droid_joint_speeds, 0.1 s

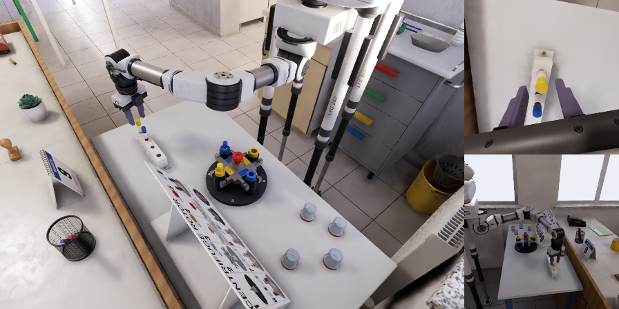R joints -7 100 94 88 79 87 -2, 689 -340 116, 0 0 -100, -98 -19 0, 41. Torso joints 612. Base. Camera 1035 432 774, -51 -44 -74, -68 74 2

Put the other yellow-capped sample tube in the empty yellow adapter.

[0.01, -0.04, 0.05, 0.01, 0.04, -0.05, -0.01, 0.62, 0.000, 0.000, 0.000, 0.00]
